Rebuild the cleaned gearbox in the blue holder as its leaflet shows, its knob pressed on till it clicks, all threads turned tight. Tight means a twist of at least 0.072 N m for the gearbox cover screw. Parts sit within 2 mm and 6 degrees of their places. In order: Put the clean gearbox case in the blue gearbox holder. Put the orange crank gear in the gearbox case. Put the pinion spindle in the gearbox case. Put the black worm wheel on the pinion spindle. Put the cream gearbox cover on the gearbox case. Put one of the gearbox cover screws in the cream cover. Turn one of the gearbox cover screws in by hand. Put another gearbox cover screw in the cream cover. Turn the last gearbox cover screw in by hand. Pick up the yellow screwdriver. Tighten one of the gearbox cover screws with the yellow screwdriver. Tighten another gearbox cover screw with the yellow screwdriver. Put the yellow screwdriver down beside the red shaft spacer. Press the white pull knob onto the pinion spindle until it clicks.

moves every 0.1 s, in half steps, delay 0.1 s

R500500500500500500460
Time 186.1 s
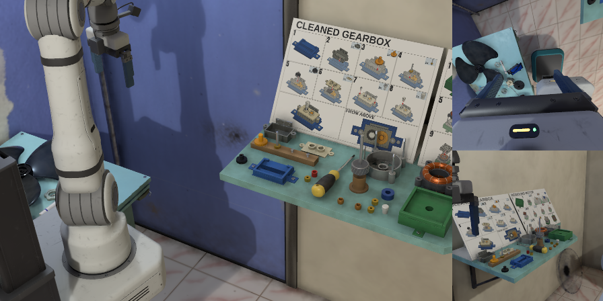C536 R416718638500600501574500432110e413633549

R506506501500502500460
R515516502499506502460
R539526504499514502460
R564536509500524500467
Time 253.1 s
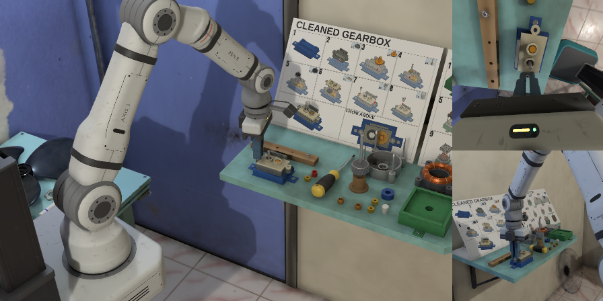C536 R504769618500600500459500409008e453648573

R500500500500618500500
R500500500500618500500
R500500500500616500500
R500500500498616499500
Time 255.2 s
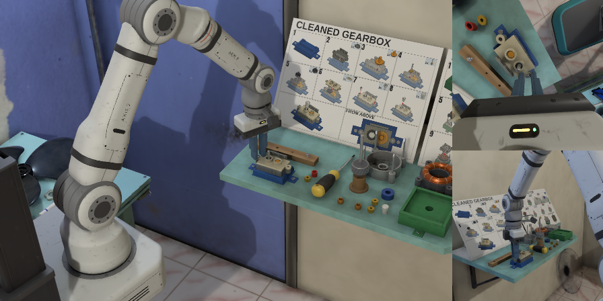C536 R504769618500600500419500442014e453648573

R500500500502382501500
R498500499502384501500
R500500500500384500500
R500500500500384500500
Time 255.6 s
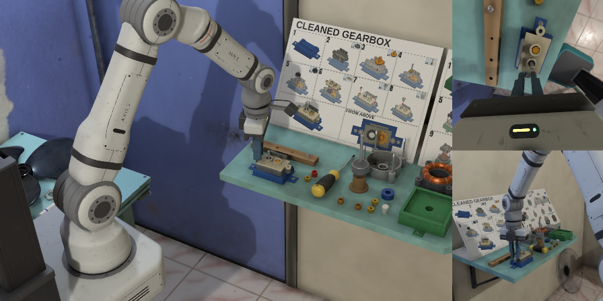C536 R504769618500600500499500400014e453648573

R500500500500382500500
R500500500502382501500
R500498500502384501500
R500500500500384500500
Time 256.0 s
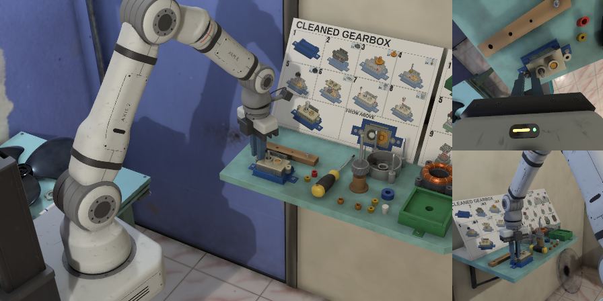C536 R504769618500600500566500425014e453648573

R500500500500384500500
R500500500500382500500
R501498498500384500500
R500498500500384500500
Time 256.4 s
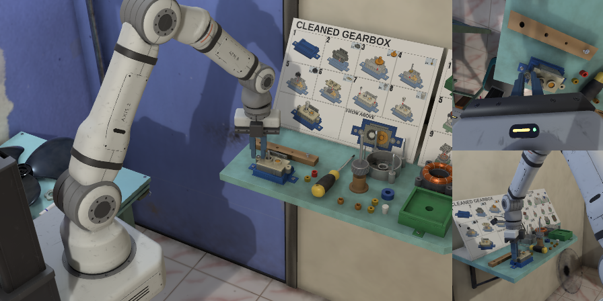C536 R504769618500600500600500499014e453648573

R498500499502384501500
R500500500502382501500
R501500498502382501500
R500500500500384500500
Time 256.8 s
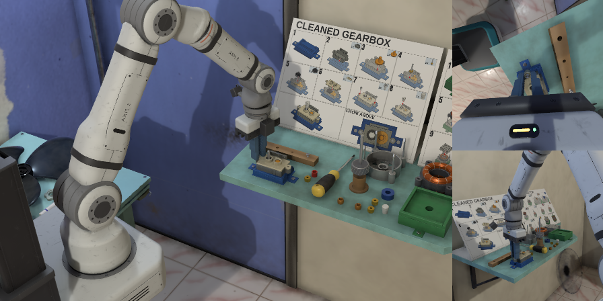C536 R504769618500600500568500573014e453648573

R500500500500384500500
R500500500502384501500
R500498500502382501500
R500500500503390499500
